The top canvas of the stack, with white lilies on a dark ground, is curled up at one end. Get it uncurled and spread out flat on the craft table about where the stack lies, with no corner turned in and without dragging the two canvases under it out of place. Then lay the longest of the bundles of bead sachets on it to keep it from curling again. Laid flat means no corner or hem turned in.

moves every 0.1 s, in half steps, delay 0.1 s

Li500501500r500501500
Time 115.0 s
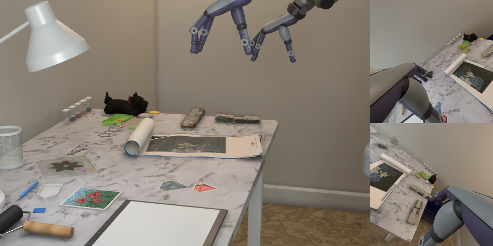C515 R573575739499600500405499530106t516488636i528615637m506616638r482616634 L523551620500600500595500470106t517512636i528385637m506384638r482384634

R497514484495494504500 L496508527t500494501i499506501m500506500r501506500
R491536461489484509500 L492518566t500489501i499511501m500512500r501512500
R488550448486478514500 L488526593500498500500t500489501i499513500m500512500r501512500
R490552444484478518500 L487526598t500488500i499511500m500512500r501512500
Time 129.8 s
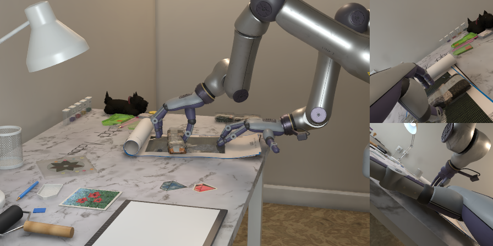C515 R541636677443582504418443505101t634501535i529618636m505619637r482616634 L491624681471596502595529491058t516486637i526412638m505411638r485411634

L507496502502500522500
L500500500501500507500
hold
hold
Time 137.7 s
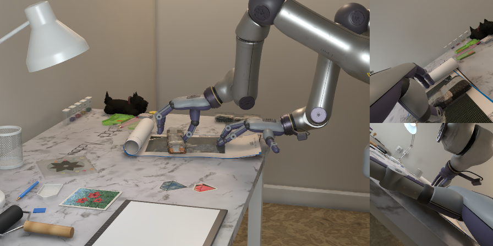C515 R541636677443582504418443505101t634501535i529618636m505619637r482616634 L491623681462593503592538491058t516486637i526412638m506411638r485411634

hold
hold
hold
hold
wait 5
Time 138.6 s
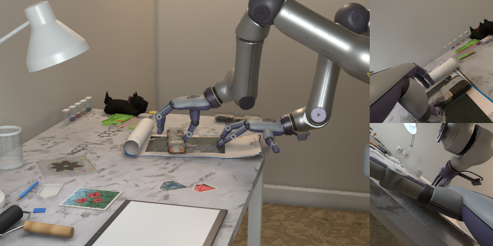C515 R541636677443582504418443505101t634501535i529618636m505619637r482616634 L491623681462593503592538491058t516486637i526412638m506411638r485411634

hold
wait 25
L502502499502500506500t500497500i500502500m500502500r500502500
L504504499502500512500t500492500i499508500m500508500r501508500
L502504499500500513500t500488500i499512500m500512500r501512500
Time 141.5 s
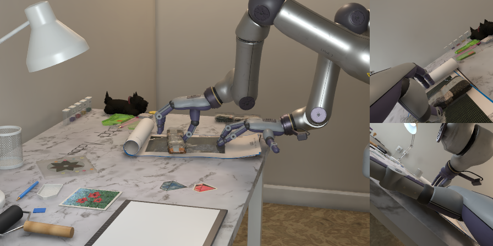C515 R541636677443582504418443505101t634501535i529618636m505619637r482616634 L491623681460591504591541491056t516485637i526413638m506412638r485412634

L494502499500500513500t500489500i499513500m500512500r501512500
L489502499502500509500t500490500i499513500m500512500r501512500
L487504500t500490500i499507500m500505500r500505500
L486504499t500491500i500505500m500505500r500505500
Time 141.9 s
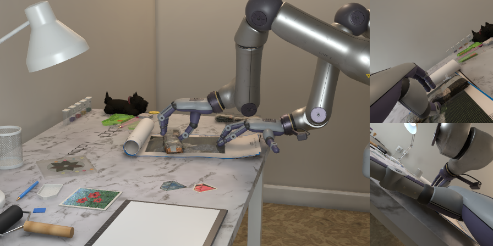C515 R541636677443582504418443505101t634501535i529618636m505619637r482616634 L490624681453588505588547491029t516473637i524429638m506427638r486427634

L484504500t500498499i500504499r501507500
L483504501t501495498i499508498m500504499r501509500
L483504501t501491497i499510497m500506498r501508500
L484504500m500505499
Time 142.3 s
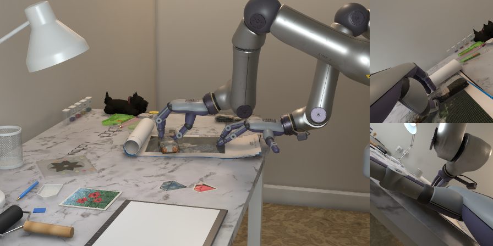C515 R541636677443582504418443505101t634501535i529618636m505619637r482616634 L486624681453588505588547491021t516469636i524433638m506431638r487435634

L482506500
L479506499i500504499
L476506499t501494499r500501500
L474506500
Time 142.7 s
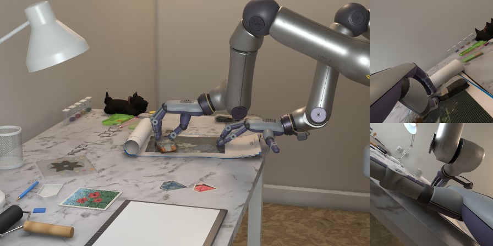C515 R541636677443582504418443505101t634501535i529618636m505619637r482616634 L482625681453588505588548491013t517465635i523438636m505434637r487438634

L473504502t500496500r500501500
L474504503t500497500i500502500r500501500
L473504502t500499500i500501500
L473504502t500499500i500501501m500501500r500502500
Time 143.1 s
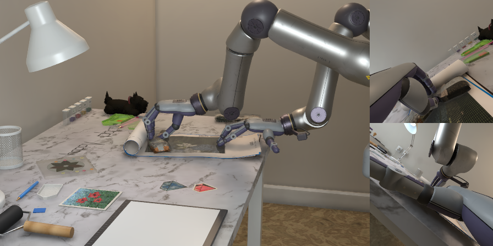C515 R541636677443582504418443505101t634501535i529618636m506619637r482616634 L477625681453588505588547491012t517465636i523439637m505434637r487439634

L473504502t500499500i500500501
L473506502t500499500
L473506502r500502500
L474506500
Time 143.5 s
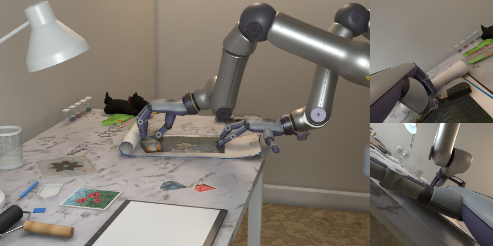C515 R541636677444582504418443505101t634501535i529618636m505619637r482616634 L471625682453588505588547491014t516467637i523439638m506435637r487440634

L472506500t500498500m500500501
L470506501
L474506500
L484506500m500500501r500501500
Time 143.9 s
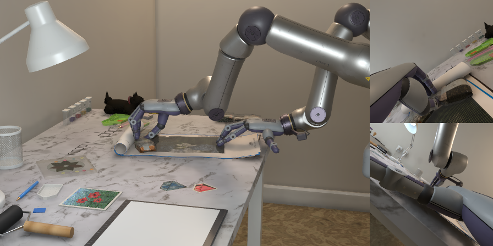C515 R541636677444583504418444505102t634501535i529619636m506620637r482616634 L466624682453588505588547491014t516469637i523440637m506436637r488442634

L492506499
hold
Li500500501
hold
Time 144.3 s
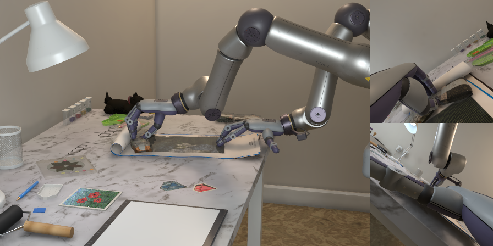C515 R541636677444583504418444505102t634501535i529619636m506620637r482616634 L465624682453588505588547491014t516469637i523439637m506436638r488442634

hold
Lt501496500m500501500r500502500
Li500501499
hold
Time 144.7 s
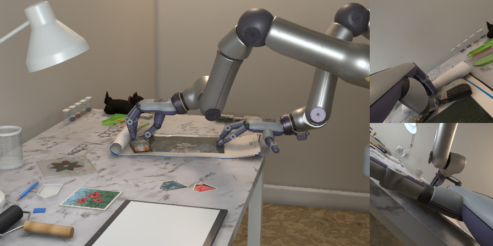C515 R541636677444583504418444505102t634501535i529619636m505620637r482616634 L465624682453588505588548491014t516468637i523439638m505437638r488442634

Lt500496499i500502499m500501500r500502499
hold
Li500501500r500502499
hold
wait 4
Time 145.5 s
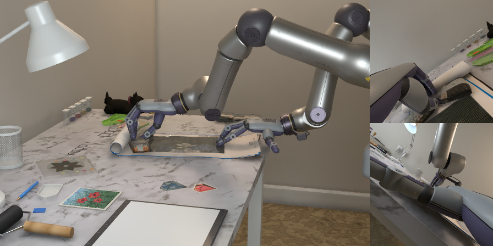C515 R541636677444583504418444505102t634501535i529619636m506620637r482616634 L465624682453588505588548491012t516467637i523440638m505437638r488443634

hold
hold
hold
hold
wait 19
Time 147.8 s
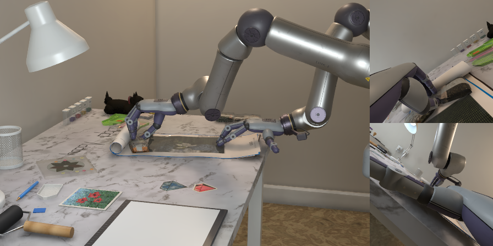C515 R541636677444583504418444505102t634501535i529619636m506620637r482616634 L465624682453588505588548491012t516467637i523440638m506437638r488443634

hold
hold
hold
hold
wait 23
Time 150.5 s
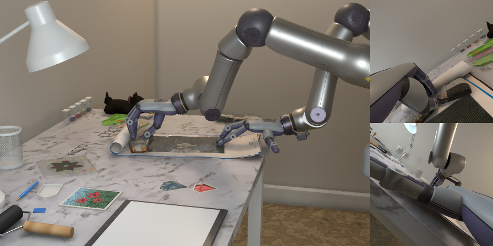C515 R541636677444583504418444505102t634501535i529619636m505620637r482616634 L465624682453588505588548491012t516467637i523440638m506437638r488443634

hold
hold
hold
hold
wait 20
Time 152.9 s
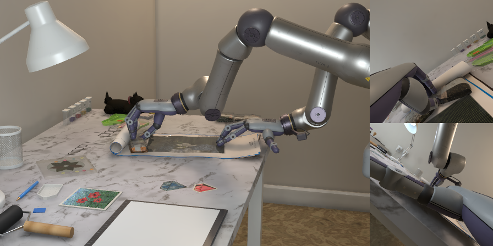C515 R541636677444583504418444505102t634501535i529619636m506620637r482616634 L465624682453588505588548491012t516467637i523440638m506437638r488443634

hold
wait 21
L488508502500500503500
L478508502501500507500
L476506502502498509500
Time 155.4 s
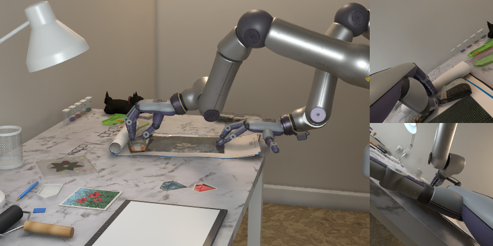C515 R541636677444583504418444505102t634501535i529619636m505620637r482616634 L462624682450587505586550491011t516467637i523441638m505438637r488444634

L474506500502498509500
L473506502500498510500
L472506500500498510500
L472506500
